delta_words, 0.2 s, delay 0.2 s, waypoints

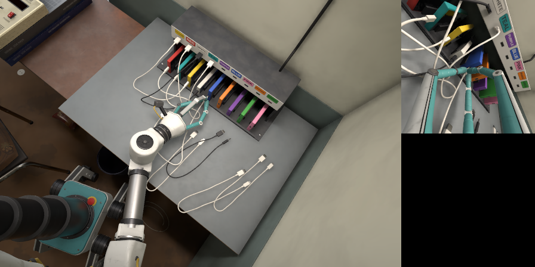R 80 792 381, 64 32 70, 74 -47 -47, 1, tips 0 -10 198, 3 1 197, -6 4 199. Base. Camera 841, 8 95 31, 100 -8 0

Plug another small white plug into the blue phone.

R right 3 up 1 away 4 tipnear 3 tipleft 3 open 3t500513496i487493494m517489492 B500499500
